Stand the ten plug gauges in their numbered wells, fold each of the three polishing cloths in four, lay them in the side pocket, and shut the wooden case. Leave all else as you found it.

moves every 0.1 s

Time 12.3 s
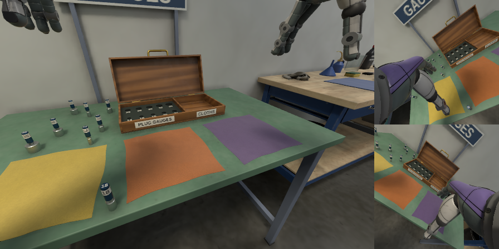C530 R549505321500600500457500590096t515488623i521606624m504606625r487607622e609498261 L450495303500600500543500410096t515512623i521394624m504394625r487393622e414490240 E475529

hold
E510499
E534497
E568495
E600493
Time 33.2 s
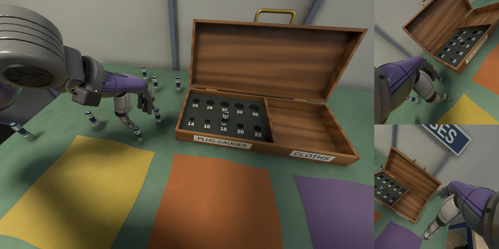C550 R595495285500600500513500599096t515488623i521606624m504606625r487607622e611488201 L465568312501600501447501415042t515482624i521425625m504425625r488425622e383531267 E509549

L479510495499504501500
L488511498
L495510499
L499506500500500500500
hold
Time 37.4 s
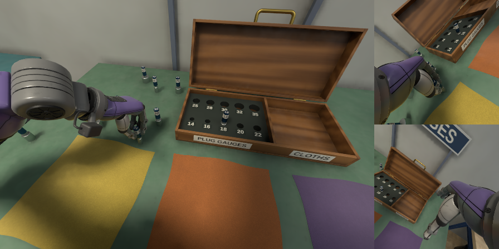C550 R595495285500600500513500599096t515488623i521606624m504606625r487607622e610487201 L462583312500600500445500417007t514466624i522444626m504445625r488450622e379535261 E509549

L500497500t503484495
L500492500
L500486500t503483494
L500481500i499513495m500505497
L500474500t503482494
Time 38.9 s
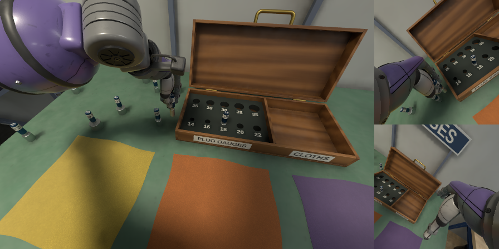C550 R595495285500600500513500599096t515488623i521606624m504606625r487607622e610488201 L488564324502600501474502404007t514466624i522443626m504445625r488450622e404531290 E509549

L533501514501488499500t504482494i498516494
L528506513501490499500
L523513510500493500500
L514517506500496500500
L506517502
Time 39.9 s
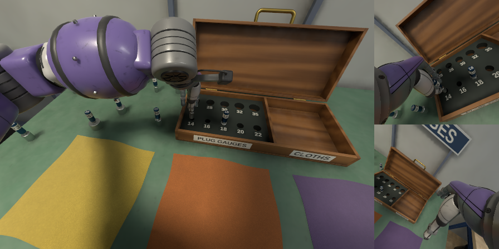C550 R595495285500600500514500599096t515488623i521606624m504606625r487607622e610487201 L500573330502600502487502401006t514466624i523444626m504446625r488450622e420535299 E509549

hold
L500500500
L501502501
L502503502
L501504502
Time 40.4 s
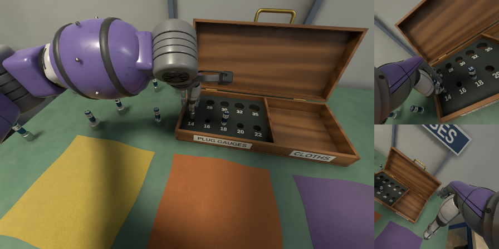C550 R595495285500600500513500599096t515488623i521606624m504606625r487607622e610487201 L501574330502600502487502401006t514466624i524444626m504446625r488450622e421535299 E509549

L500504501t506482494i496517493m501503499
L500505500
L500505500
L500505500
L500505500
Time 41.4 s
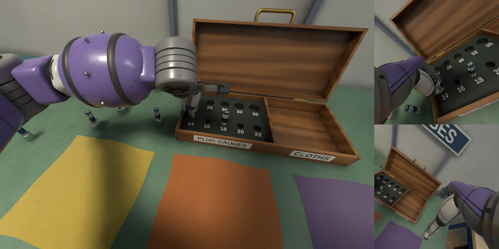C550 R595495285500600500513500599096t515488623i521606624m504606625r487607622e610487201 L500579330502600502487502401006t516466624i523443626m504446625r488450622e420538298 E509549

L500505500
L500505500
L500505500
L500500500
hold
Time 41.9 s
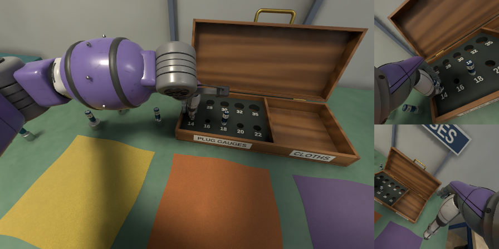C550 R595495285500600500513500599096t515488623i521606624m504606625r487607622e610487201 L500580330502600502487502401007t515466624i520443626m504446625r488450622e420539298 E509549

hold
hold
hold
hold
Lt504482494i499516493
Lt502491498i500508497m500501500
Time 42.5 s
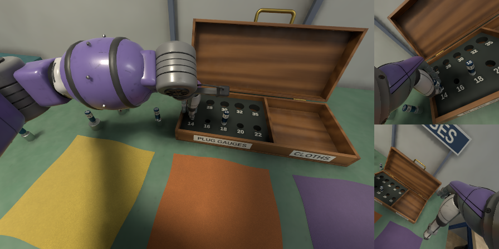C550 R595495285500600500513500599096t515488623i521606624m504606625r487607622e610487201 L500580330502600502487502401007t515466624i520443626m504446625r488450622e420539298 E509549

Lt500501500i501500500m500499500
Li500499500r500499500
Lt500502500i499499500m500498500r500498500
Lt500502500i499498500m500498500r500497500
Lt500503500i500497500m500497500r500496500
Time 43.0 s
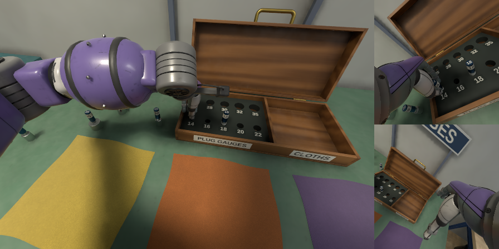C550 R595495285500600500513500599096t515488623i521606624m504606625r487607622e610487201 L500581330502600502487502401013t515470624i520440626m504443625r488448622e420539298 E509549

Lt500508500i500490499m500489500r500491500
Lt500512500i500486499m500487500r500479501
Lt500511500i500487499m500487500r500483500
Lt500506500m500490501
Li501497500r500493499
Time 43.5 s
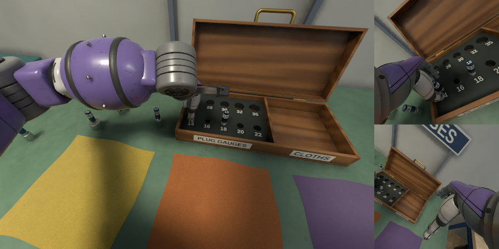C550 R595495285500600500513500599096t515488623i521606624m504606625r487607622e610487201 L501581330502600502487502401041t514482624i520425625m504427625r488429622e420539298 E509549

hold
Lr500497500
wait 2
L500499500
L500495500
L500490500
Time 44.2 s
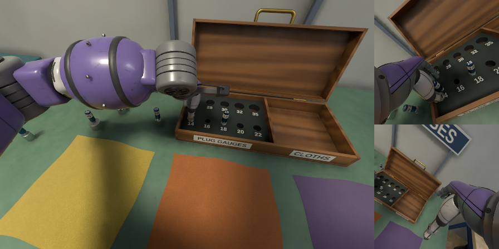C550 R595495285500600500513500599096t515488623i521606624m504606625r487607622e610487201 L500580330502600502487502401043t514482624i521424625m504425626r487424622e420539298 E509549

L500483500
L498477500
L488475500
L477478500
L465487501499500501500
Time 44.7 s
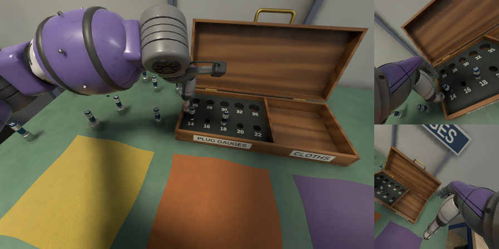C550 R595495285500600500513500599096t515488623i521606624m504606625r487607622e610487201 L496569330502600502487502401043t514482624i521424625m504425626r487424622e416534297 E509549

L458496501499500502500e463494481
L459500501e464495479
L462501501499500501500
L470506500
L477510500499500501500
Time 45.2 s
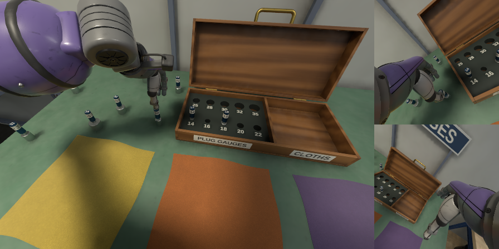C550 R595495285500600500513500599096t515488623i521606624m504606625r487607622e610487201 L475568330501600501487501401043t514482624i521424625m504425626r487424622e399532286 E509549

L488512501
L496510501
L499507500
hold
hold
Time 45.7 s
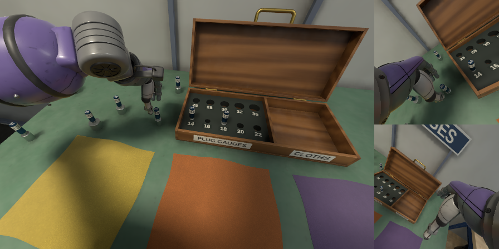C550 R595495285500600500513500599096t515488623i521606624m504606625r487607622e610487201 L472573330500600500487500401043t514482624i521424625m504425626r487424622e396534284 E509549

hold
L501502500
L502506499
L502511499
L502515498
L501516499
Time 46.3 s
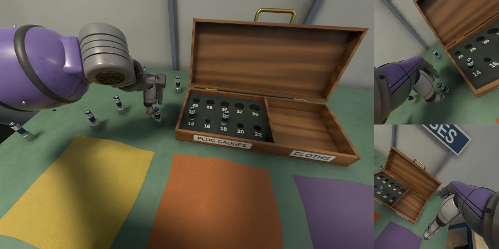C550 R595495285500600500513500599096t515488623i521606624m504606625r487607622e610487201 L473577330500600500487500401043t514482624i521424625m504425626r487424622e397536284 E509549

L501515499
L500512500
L500508500
hold
L500501500
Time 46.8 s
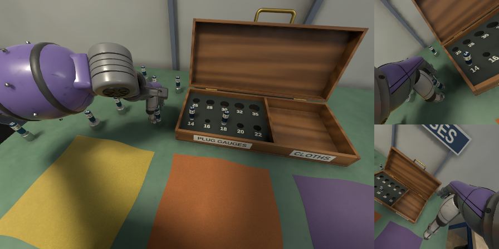C550 R595495285500600500513500599096t515488623i521606624m504606625r487607622e610487201 L473582330500600500487500401043t514482624i521424625m504425626r487424622e397539283 E509549

hold
Lt501494500i500505500m500506499r500505500
hold
Lt500494500i500505500m500506500r500505500
Lt500495500i500505500m500505500r500505500
Lt500496500i500505500m500505500r500505500
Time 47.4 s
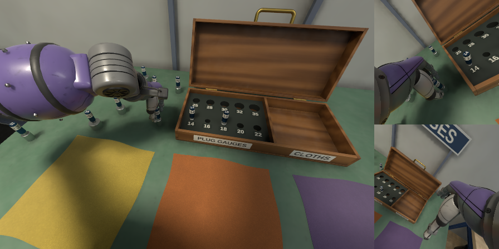C550 R595495285500600500513500599096t515488623i521606624m504606625r487607622e610487201 L473582330500600500487500401030t515476625i521431625m504432625r488431622e397539283 E509549

Lt500496500i500505500m500505500r500505500
Lt500495500i500505500m500505500r500505500
Lt500495500i500505500m500505500r500505500
Lt500495500i500505500m500505500r500505500
Lt500495500i500505500m500505500r500505500
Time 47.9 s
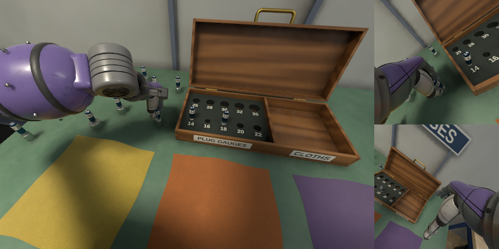C550 R595495285500600500513500599096t515488623i521606624m504606625r487607622e610487201 L473582330500600500487500401015t515469625i521438625m504440625r488439622e397539283 E509549

Lt500495500i500505500m500505500r500505500
Lt500497500i500501500m500505500r500505500
Lt500500499m500506500r500505500
Lt500493498i499505499m501501499r500505500
Lt501486495i499509497m501502498
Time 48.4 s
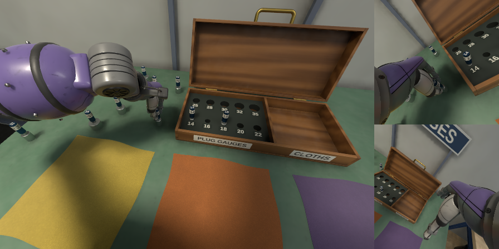C550 R595495285500600500513500599096t515488623i521606624m504606625r487607622e610487201 L473582330500600500487500401009t515467625i521440626m503445626r487446622e397539283 E509549

Lt501483495i499510497
Lm500504498
hold
Li499511496
hold
hold
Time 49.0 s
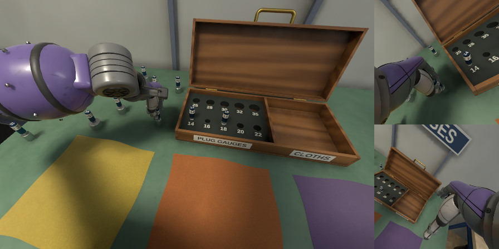C550 R595495285500600500513500599096t515488623i521606624m504606625r487607622e610487201 L473582330500600500487500401007t515464624i521441626m504444626r487448622e397539283 E509549

L500496500t502485495i500512496
L500491500t502484495
L500484500m501505497e499490501
L500479500t502484494
L500471500t502483494i498513495m501505497
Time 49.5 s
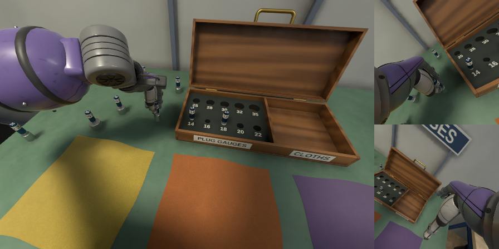C550 R595495285500600500513500599096t515488623i521606624m504606625r487607622e610487201 L473575330500600500487500401007t515464624i522441626m504444625r487448622e397536284 E509549

L501466500t503481493i498514494m500506497
L503462500
L509464499t503482493
L522474497e520486516
L534488496e529490521
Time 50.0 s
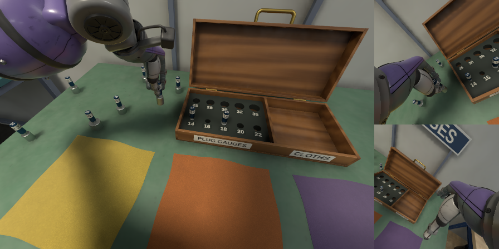C550 R595495285500600500514500599096t515488623i521606624m504606625r487607622e610487201 L479558329500600500487500401006t515464624i521440626m503444625r487448622e402528289 E509549

L540496496501500500500e535494522
L542498495e538497521
L541500495e536497518
L542500495e538496516
L543499495501501499500
